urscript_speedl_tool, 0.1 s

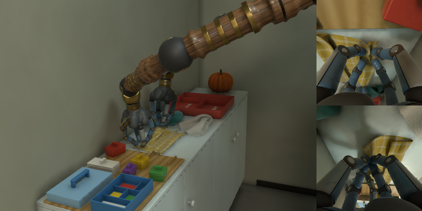R -12 570 1577, -15 98 -16, 35 -10 -93, 0, tips 0 -10 179, 13 2 179, 1 9 181, -11 0 181. L -103 609 1452, 10 97 23, -94 17 -31, 27, tips 0 22 178, 23 -1 179, 0 -25 179, -24 0 179. Base. Camera 1391, -1 29 96, 100 4 0

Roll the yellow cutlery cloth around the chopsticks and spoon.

speedl(in_tool([0.000, 0.000, 0.000, 0.00, 0.00, 0.00]), a=5) # right
rq_move(255) # right
set_thumb([0.000, 0.000, 0.000]) # right
set_index([0.000, 0.000, 0.000]) # right
set_middle([0.000, 0.000, 0.000]) # right
set_ring([0.000, 0.000, 0.000]) # right
speedl(in_tool([0.011, 0.003, 0.000, 0.02, 0.01, -0.01]), a=5) # left
rq_move(229) # left
set_thumb([0.000, -0.015, 0.000]) # left
set_index([-0.014, 0.004, 0.000]) # left
set_middle([0.000, 0.014, 0.001]) # left
set_ring([0.014, 0.000, 0.001]) # left
set_base([0.000, 0.000, 0.00])
